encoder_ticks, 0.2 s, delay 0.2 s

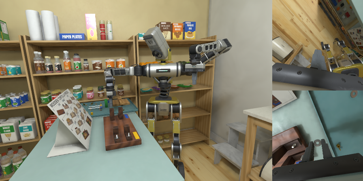R joints 94 97 -103 122 -95 83 100, 297 -418 101, -1 -1 -100, -96 -26 1, 23. L joints 141 45 -125 112 -57 83 26, 380 200 288, 0 0 -100, -48 -88 0, 0. Torso joints 460. Base. Camera 1345 5 439, -96 -19 -20, -19 98 -4
3122,3156,872,3437,962,2994,3184,23,3657,2562,625,3324,1402,2995,2339,0,460,0,0,2048

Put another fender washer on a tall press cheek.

3098,2952,888,3414,978,2977,3267,18,3657,2562,626,3324,1403,2995,2338,0,460,0,0,2048
